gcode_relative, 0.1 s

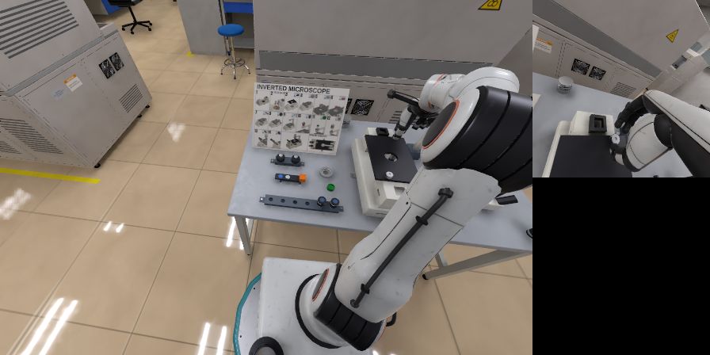R 686 -329 900, 4 -3 -100, 84 -54 5, 34, tips 22 40 176, 33 96 177, 9 95 177, -14 57 92, -30 56 83. Base. Camera 15 161 1435, 59 5 -80, 9 -100 0

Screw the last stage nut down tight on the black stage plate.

G91 G1 X0.1 Y0.2 Z-2.9 A0.0 B0.0 C0.0 S40.9
